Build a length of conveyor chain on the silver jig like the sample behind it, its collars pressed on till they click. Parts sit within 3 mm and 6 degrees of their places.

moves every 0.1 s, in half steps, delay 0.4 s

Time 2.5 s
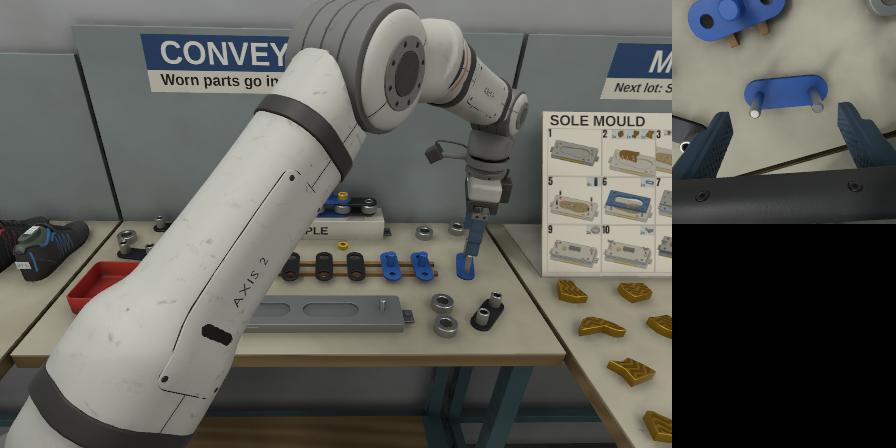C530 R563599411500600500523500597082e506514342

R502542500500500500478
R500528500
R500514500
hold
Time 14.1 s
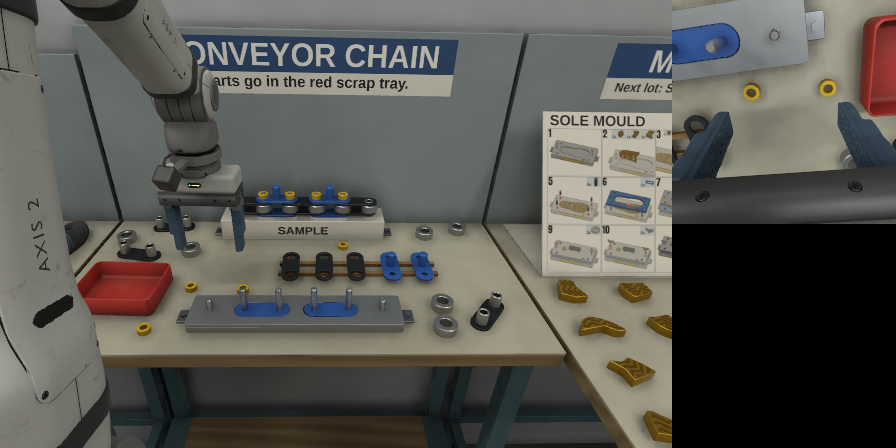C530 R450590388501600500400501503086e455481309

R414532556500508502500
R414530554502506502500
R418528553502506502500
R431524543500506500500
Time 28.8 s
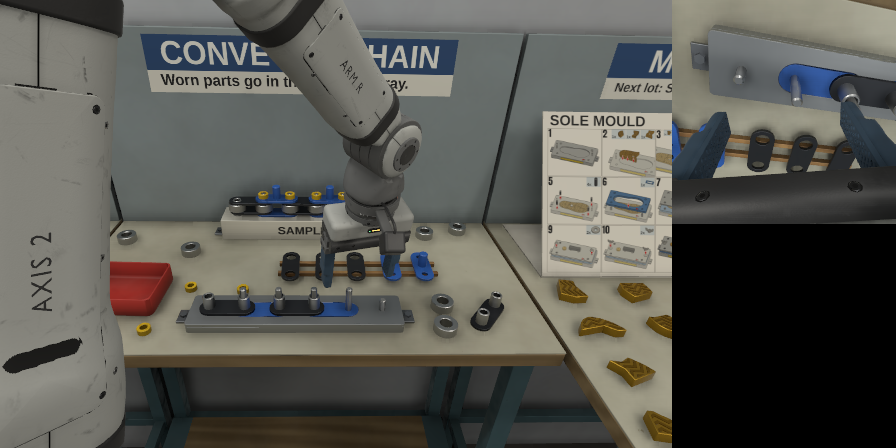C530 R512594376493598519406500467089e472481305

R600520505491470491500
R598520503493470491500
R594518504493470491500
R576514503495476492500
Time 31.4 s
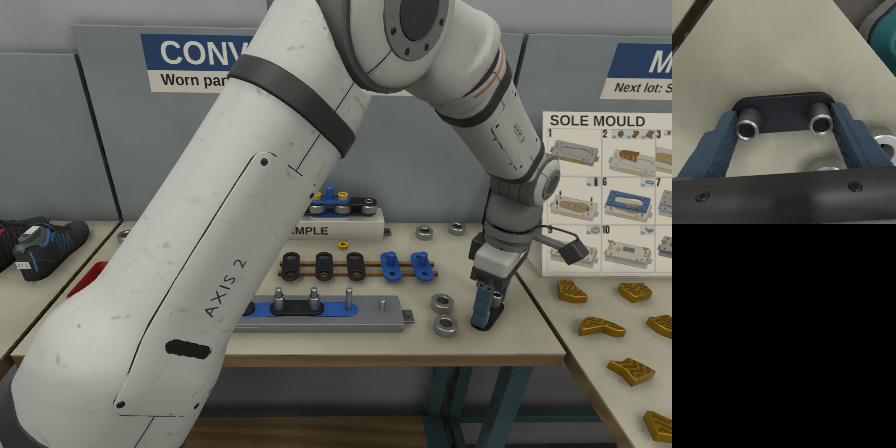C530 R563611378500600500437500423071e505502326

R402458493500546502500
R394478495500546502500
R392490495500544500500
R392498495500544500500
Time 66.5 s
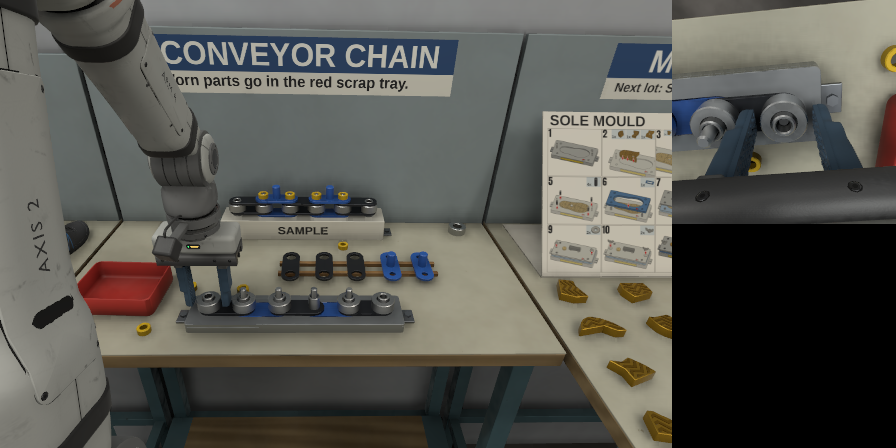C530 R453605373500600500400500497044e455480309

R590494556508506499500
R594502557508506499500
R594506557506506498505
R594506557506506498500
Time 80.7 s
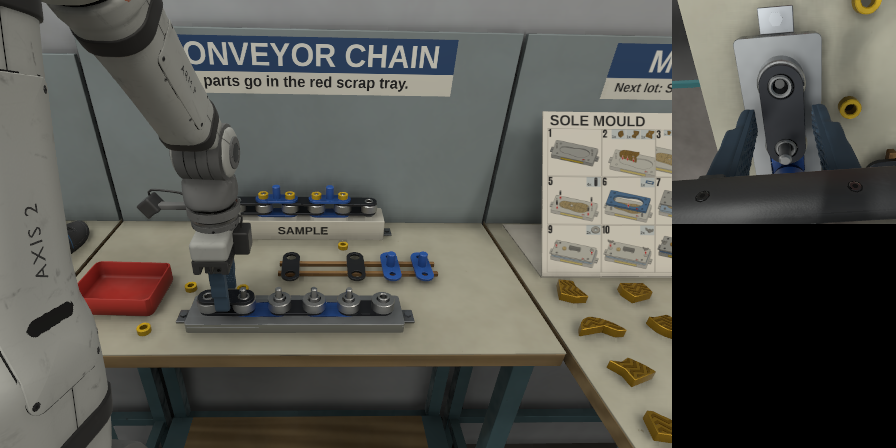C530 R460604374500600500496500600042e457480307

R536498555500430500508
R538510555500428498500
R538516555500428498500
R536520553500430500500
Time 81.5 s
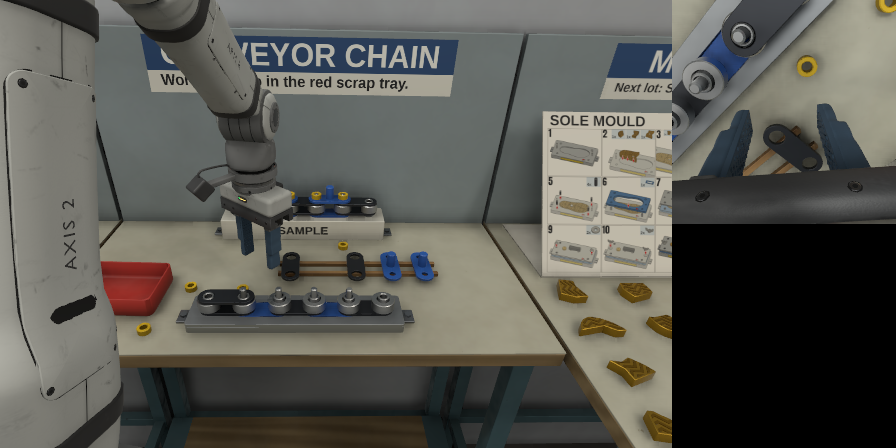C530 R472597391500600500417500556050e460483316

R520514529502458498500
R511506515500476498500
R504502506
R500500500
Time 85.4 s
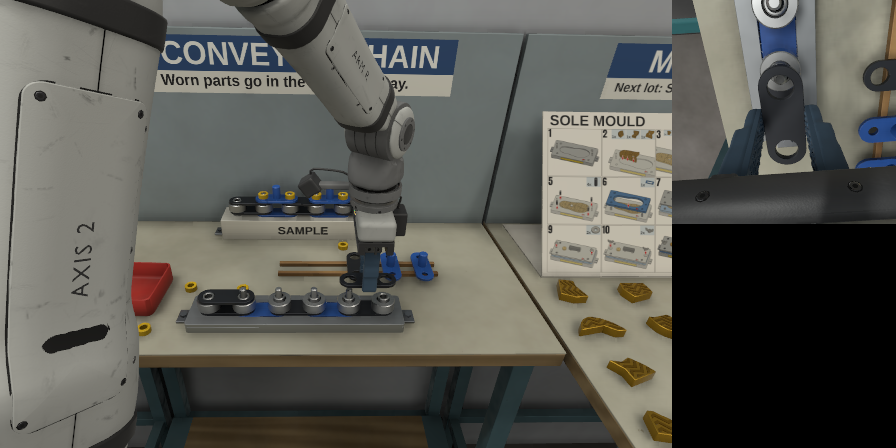C530 R514596375500600501497499600031e473483311

R498526500
R500526500
R500524500
R500522500
hold
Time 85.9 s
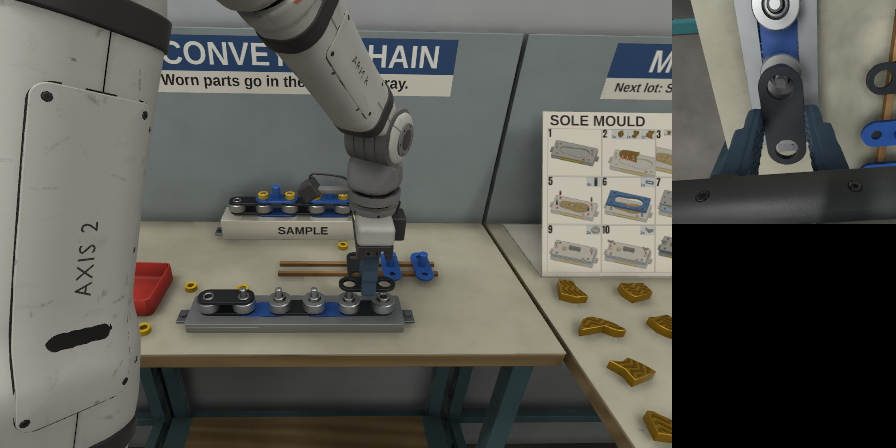C530 R513597375500600500497500600031e474483312

hold
R500500500500502498500
hold
R500500500500500500500
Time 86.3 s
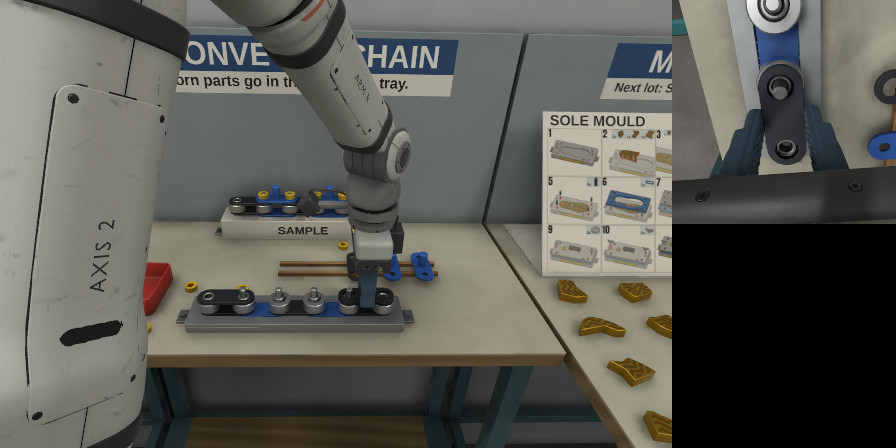C530 R513603375500600500497500600032e476484315

hold
hold
R500500500500500500511
hold
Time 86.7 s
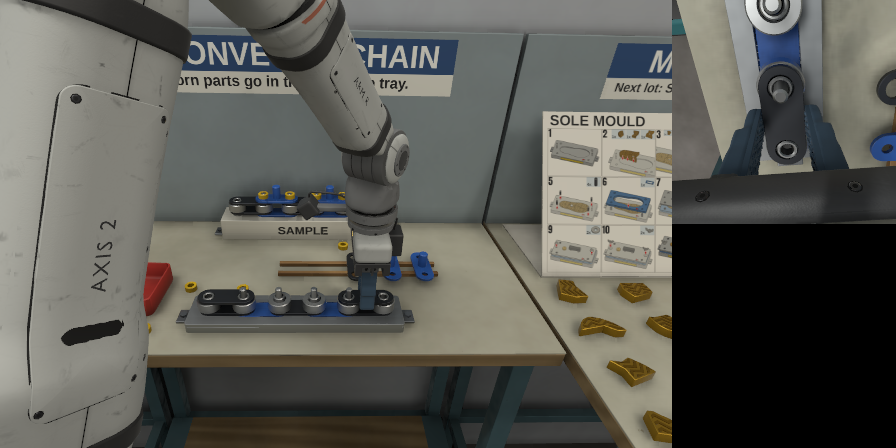C530 R513604375500600500497500600031e476485315

hold
hold
R500496500500498500500
R500482502500488500500
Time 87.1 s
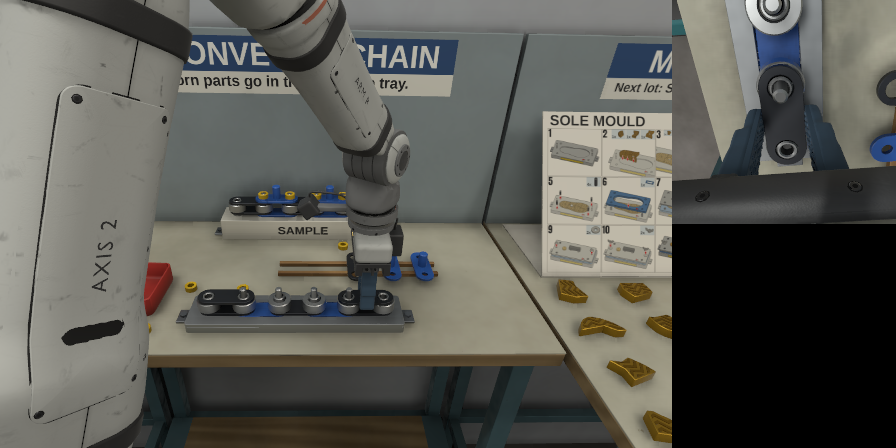C530 R513604375500600500497500600034e476485315

R500468506500474500500
R498466522500454500500
R497474540500438500505
R497488550498430500500
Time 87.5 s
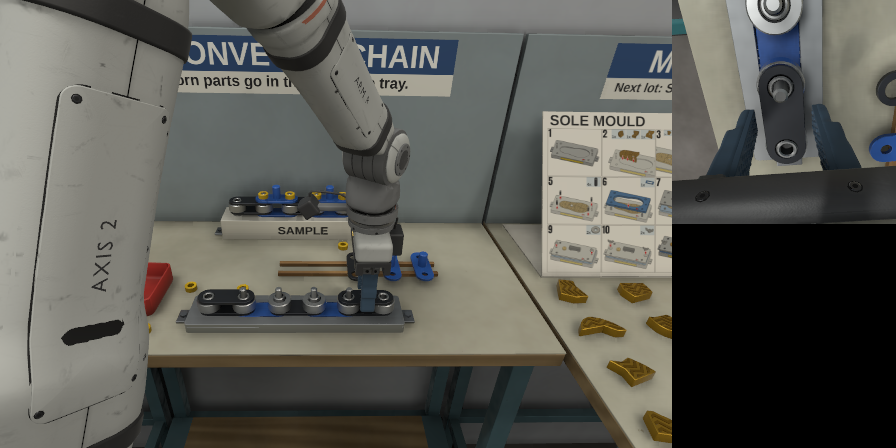C530 R513603375500600500495500600042e476485315

R496500552500430500508
R496508554500430500500
R496512552500430500500
R496516552500430500500
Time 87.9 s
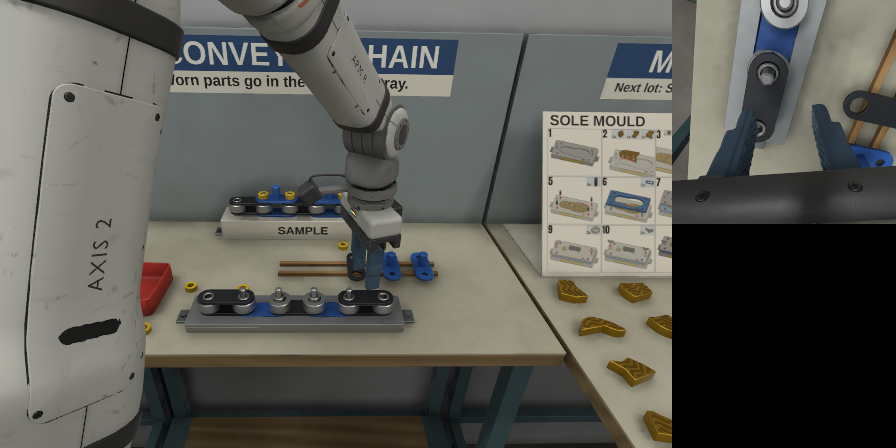C530 R513597381500600500459500591042e474484315

R496516552502432500500
R496518552502432500500
R497518548500434500500
R499516540500444500500
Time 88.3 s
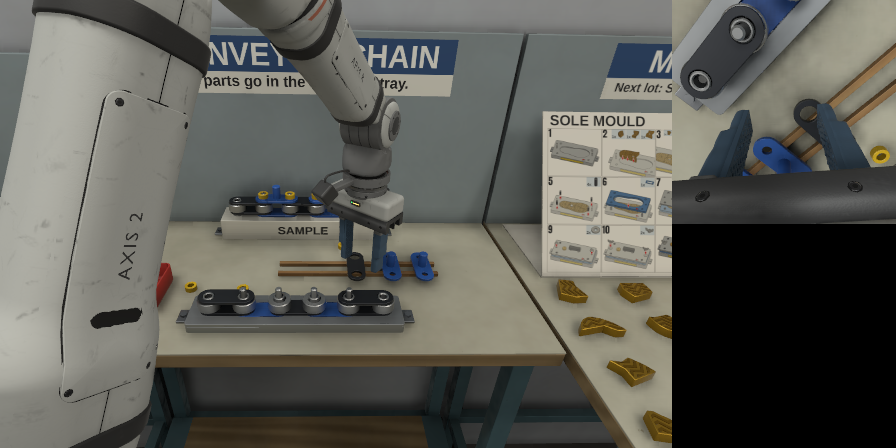C530 R512599393500600499418500557050e476488323

R500512528500460500500
R499506514500478500500
hold
hold
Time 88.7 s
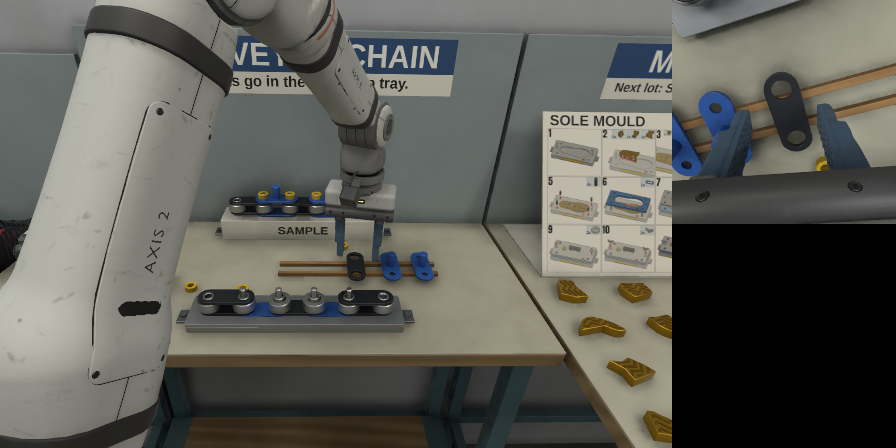C530 R511603404500600499401500511050e479493332

hold
hold
R498510500
R498522498502500500500
R498530500
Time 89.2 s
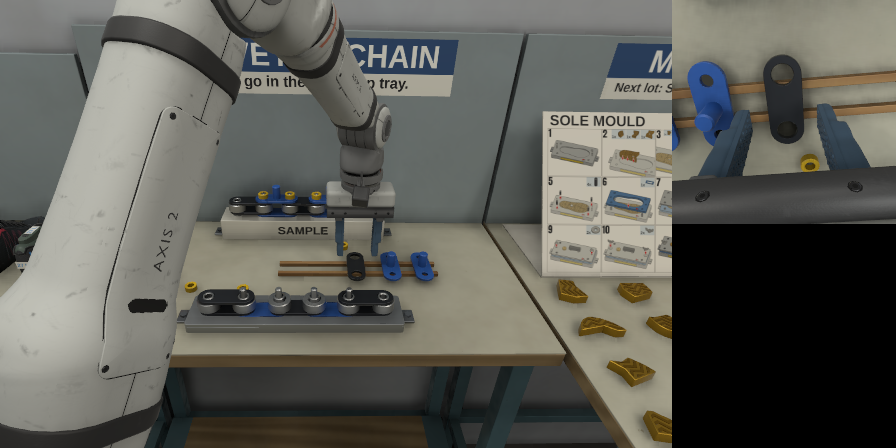C530 R511604406500600500400500497050e479495335

R500530500500500500478
R500522500
R500510500
R500504498
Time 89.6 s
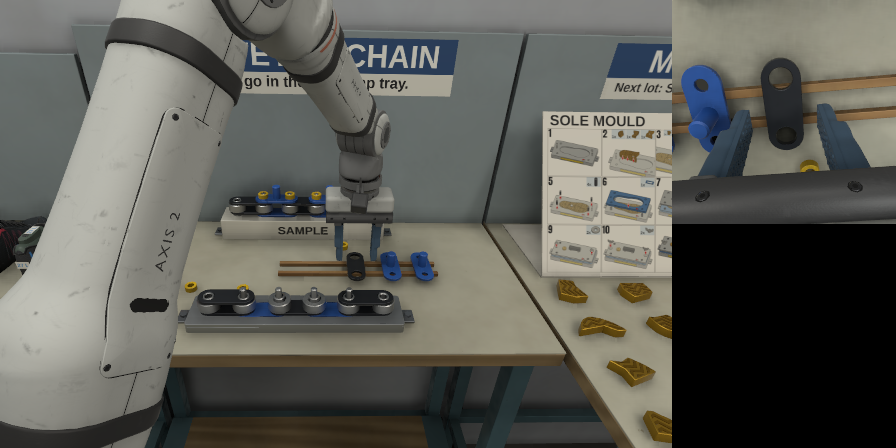C530 R511607406500600500400500497050e480495336

hold
hold
hold
hold
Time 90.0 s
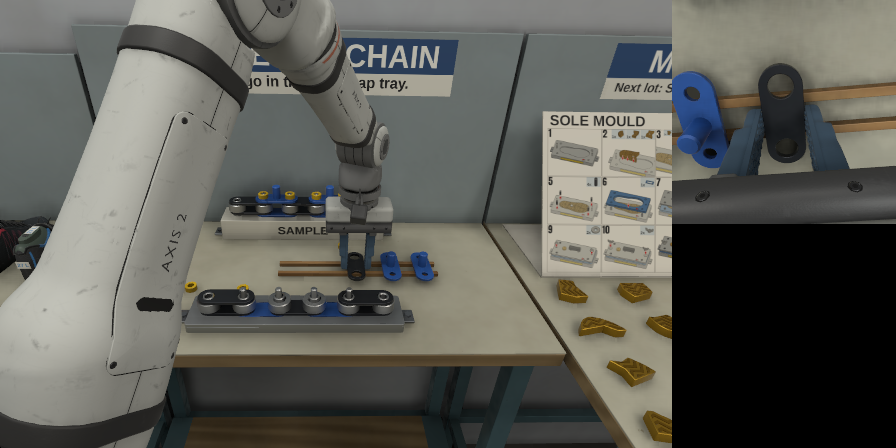C530 R511611406500600500400500497032e480497338

R500480498500514500500
R496458496500530500500
R489442485500548500500
R480438475500562500500
R471446462500568500500
R463458451500570500500
R460472445500570500500
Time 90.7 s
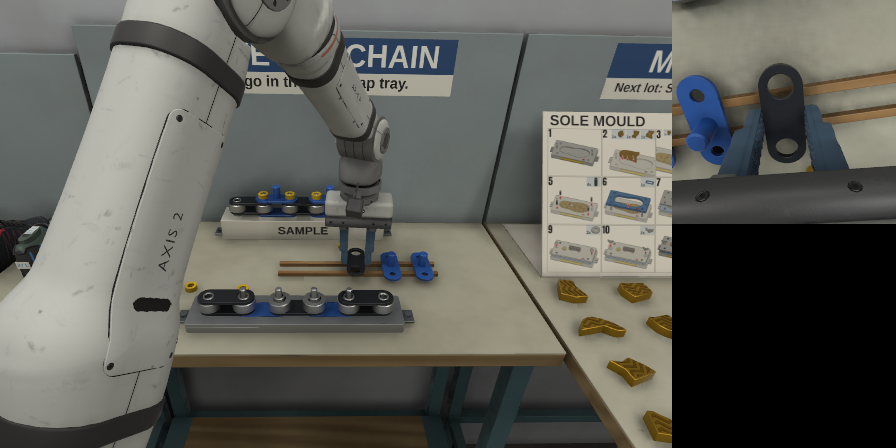C530 R511607406500600500400500508031e479495336

R456482443500568500500
R454492441500568502500
R454498441500570502500
R456502441500570500500
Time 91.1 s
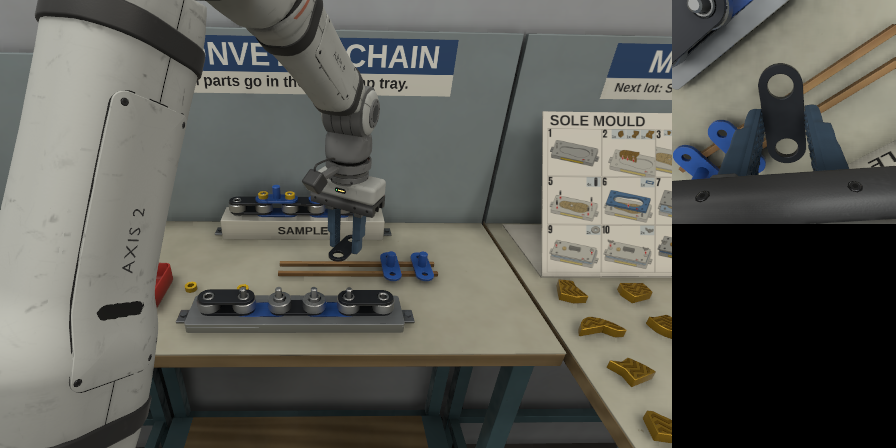C530 R505596398500600500416500554031e473488325

R458506443498566500500
R465508453500554502500
R474508468500540502500
R487504483500522500500
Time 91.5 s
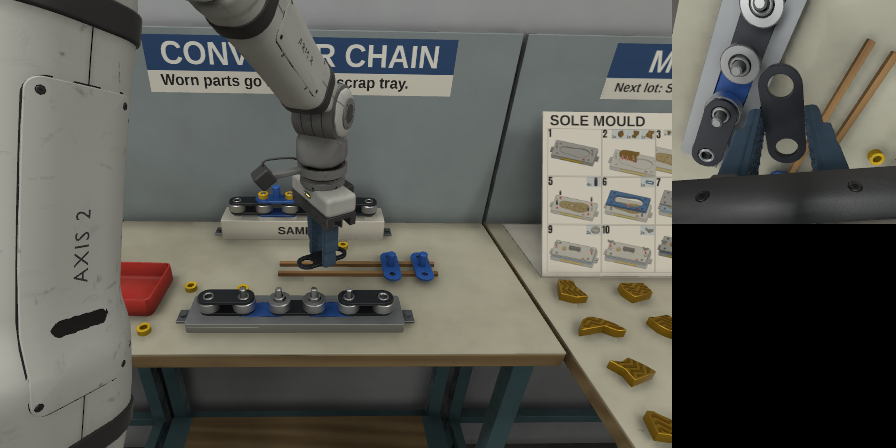C530 R495593385500600501454500589031e467482313

hold
R500498500
hold
hold
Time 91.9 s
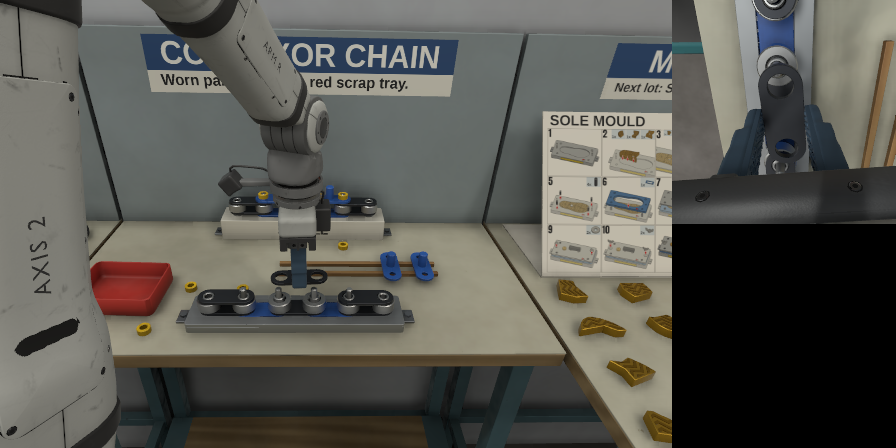C530 R488595375500600500494500600031e463480305

hold
R500512500
R500522500
R500528500
R500528500
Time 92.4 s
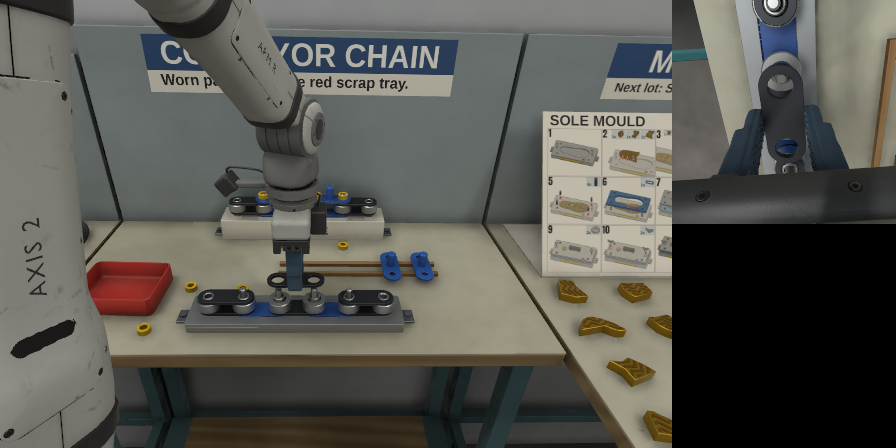C530 R487595374500600500497500600031e463480305

R500524500
R500520500
R500512500
hold
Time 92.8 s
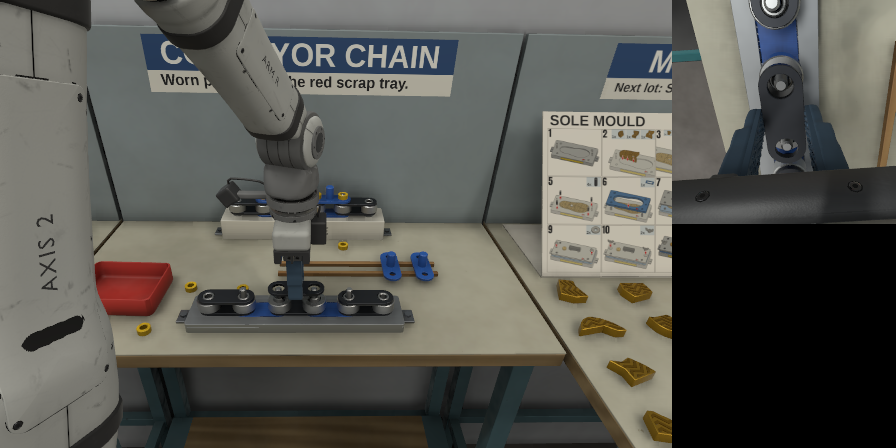C530 R487599374500600500497500600031e464480307

hold
R500500500500502500511
hold
R500500500500500500500
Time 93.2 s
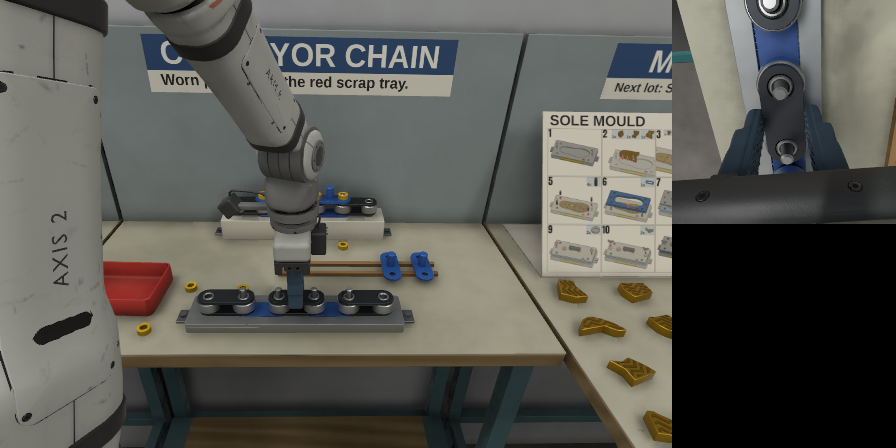C530 R487604374500600500497500600032e465481310

hold
R502488502500492500500
R508468505500480500500
R523456516500464500500
R542460533500446500500
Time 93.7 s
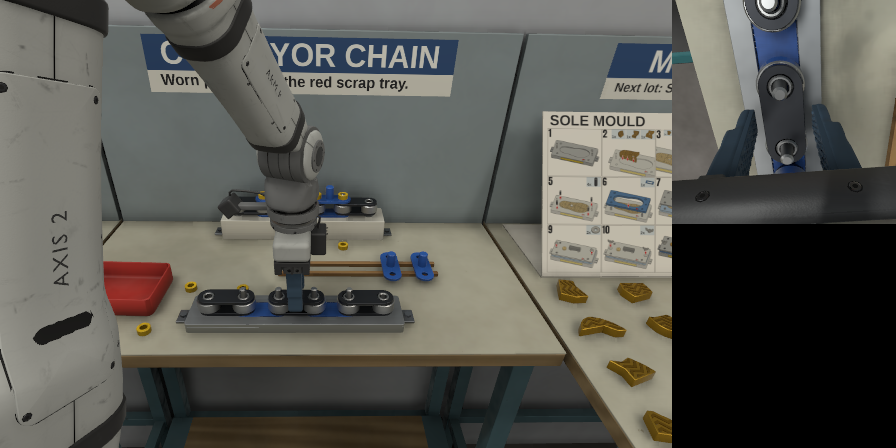C530 R487604374500600500497500600043e465481310

R559474548500434500505
R567488553498430500500
R567496553498430500508
R566504555500430500500
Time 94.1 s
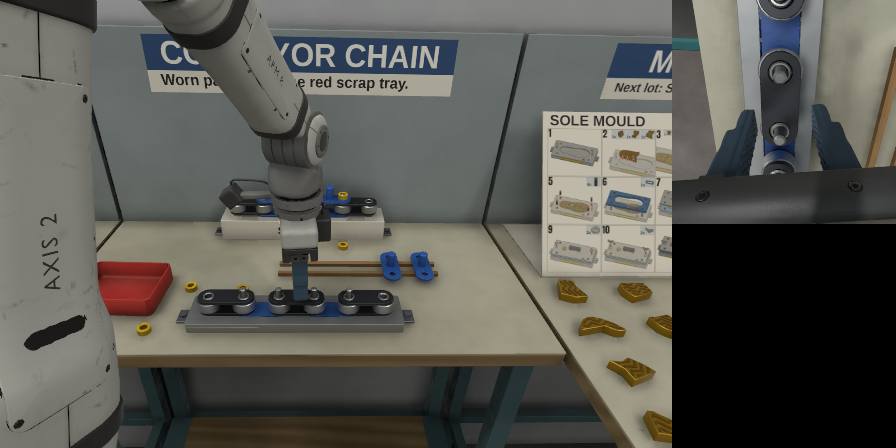C530 R489598376500600500482500598042e464481308

R569508553502430500500
R567512553500430500500
R565516553500430498500
R565520551500432498500
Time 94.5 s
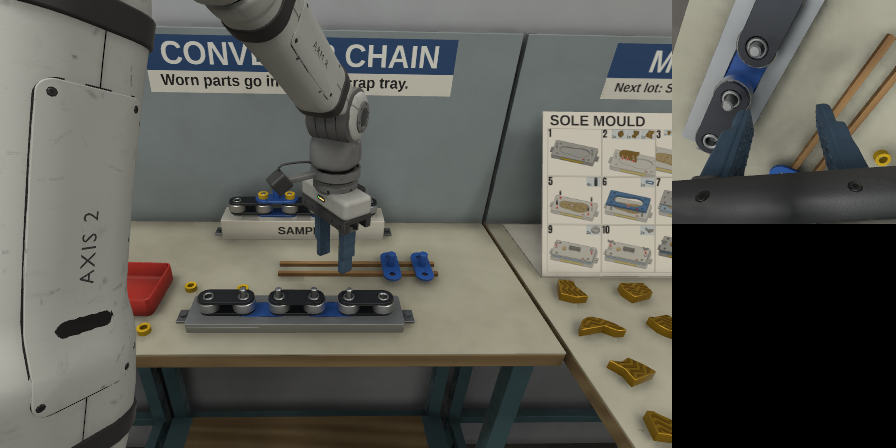C530 R503594387500600499436500577050e471484317

R557520544502440500500
R544518535502452500500
R529512522500468498500
R511504509500486498500
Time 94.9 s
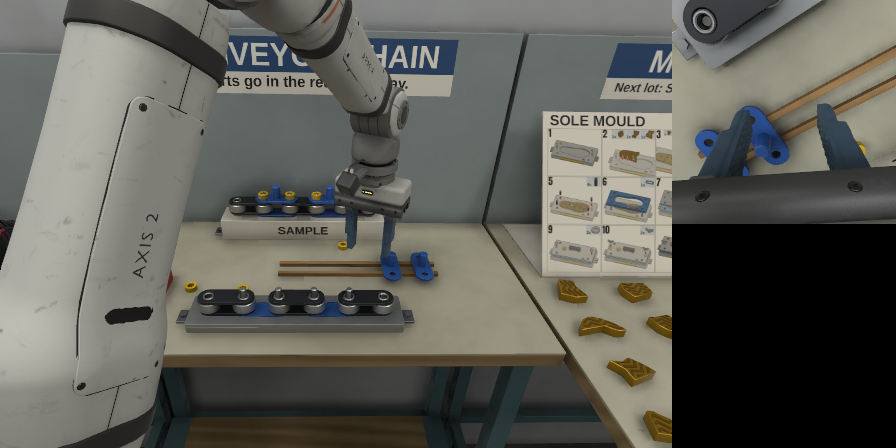C530 R517597399500600499406500534050e480491328

hold
hold
hold
R498518500
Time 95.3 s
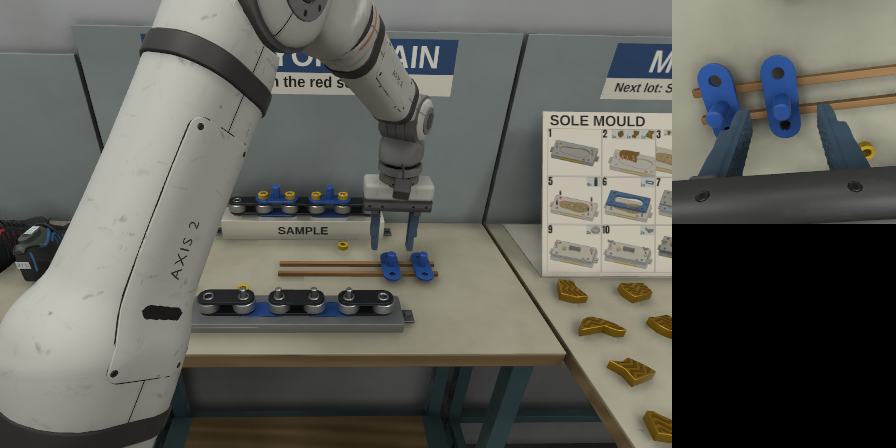C530 R527601407500600500400500498050e486498336

R498536498
R498546500
R500542500500500500478
R500530500
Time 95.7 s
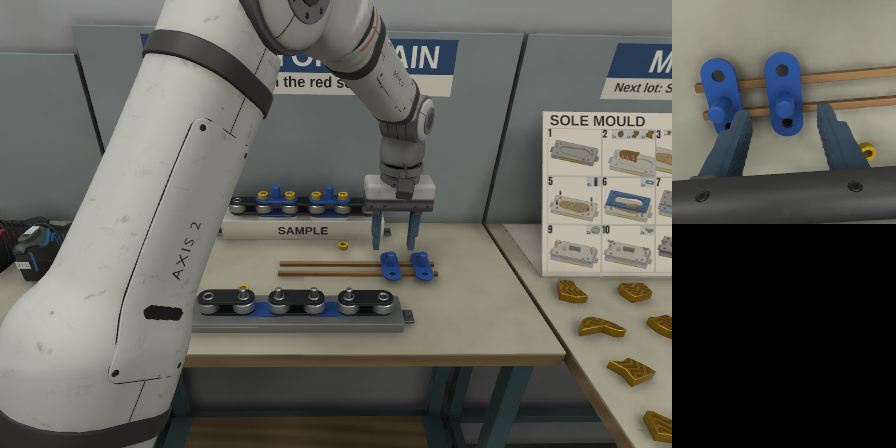C530 R527601407500600500400500497050e486498336

R500514500
R500504498
hold
R500500500
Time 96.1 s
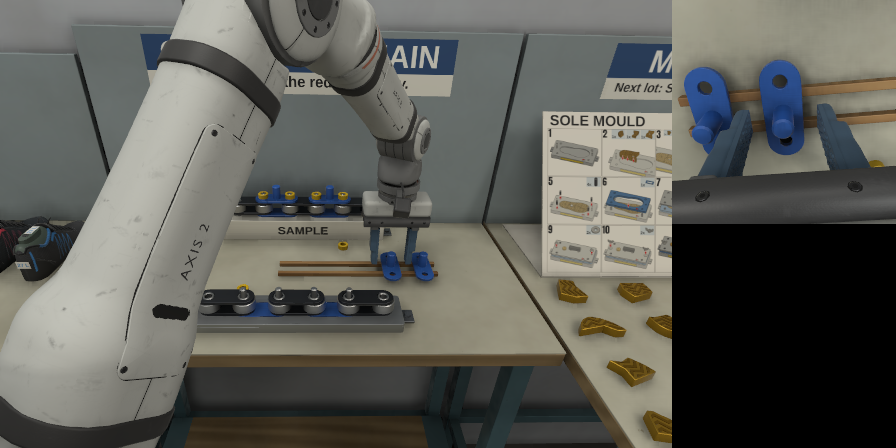C530 R527609407500600500400500497050e488501339

hold
hold
hold
R496474498502514500500
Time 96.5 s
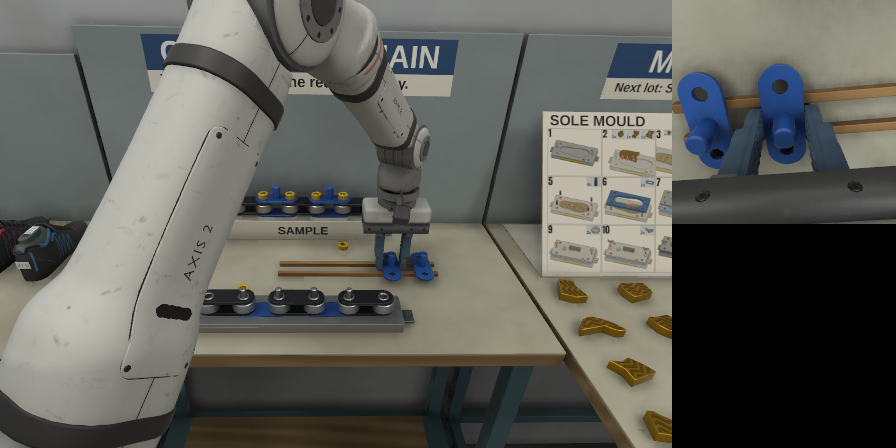C530 R527611407500600500400500497032e488501340

R487446491502530500500
R463432477500548500500
R440434464498562500500
R423448453500568500500
R414464446500568502500
R410480444500568502500
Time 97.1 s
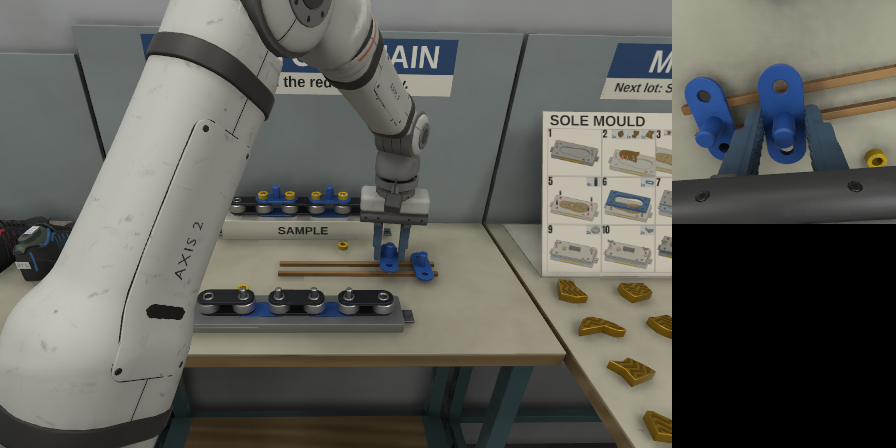C530 R525604405500600501401500513032e486498337

R410490446500570502500
R408496446500570502500
R408500446500570500500
R408504444498570500500
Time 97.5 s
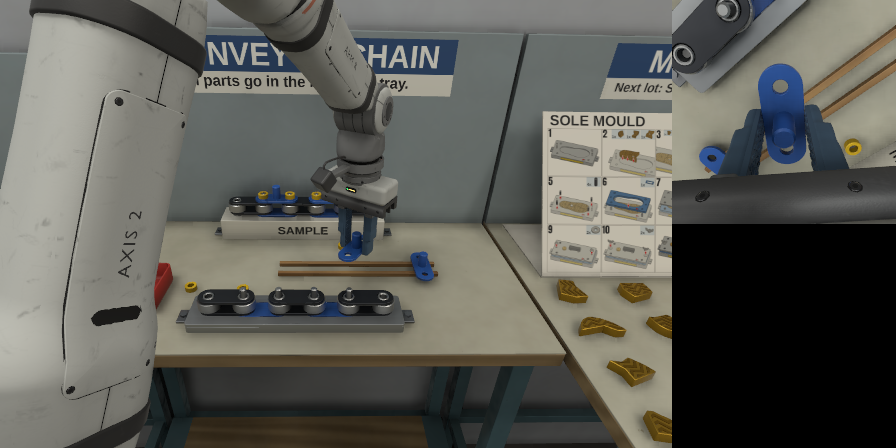C530 R510595396500600500416500554032e475488324

R412506446500566502500
R429506457500554502500
R448506468500540502500
R473504484500522502500
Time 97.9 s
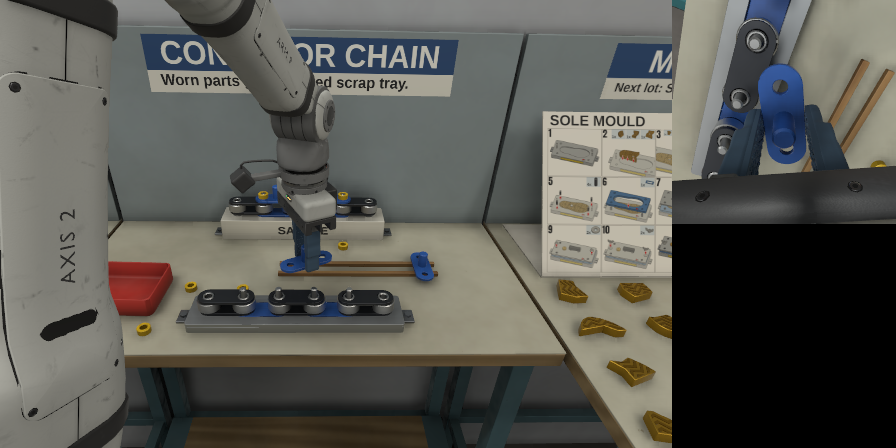C530 R488594383501600500460500592032e465482312

R492500495
R500498500500502500500
hold
hold
